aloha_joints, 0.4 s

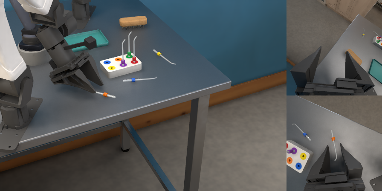R joints 76 -8 147 43 124 -85, 229 -160 27, 53 -16 -83, -32 -95 -1, 35. L joints -55 -19 144 50 37 100, 302 359 122, 68 -42 -60, -49 -87 5, 75. Camera 480 -1009 644, -12 80 -60, 99 14 0
[-0.952, -0.332, 2.518, 0.870, 0.641, 1.746, 1.00, 1.327, -0.138, 2.574, 0.743, 2.156, -1.477, 0.46]

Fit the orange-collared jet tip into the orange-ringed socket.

[-0.952, -0.332, 2.518, 0.870, 0.641, 1.746, 1.00, 1.340, -0.136, 2.579, 0.741, 2.157, -1.470, 0.46]
